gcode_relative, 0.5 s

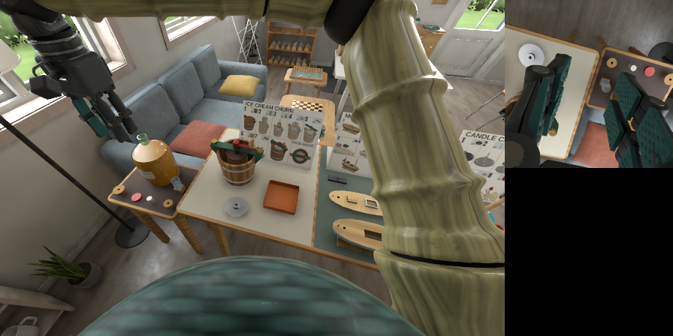R 466 314 1280, 0 0 -100, 27 96 0, 45. Base. Head 1 49. Camera 128 1 1535, 66 1 -75, 2 -100 0

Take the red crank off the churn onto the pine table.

G91 G1 X104.3 Y-79.7 Z-0.7 A0.2 B-0.1 C-25.5 S44.7
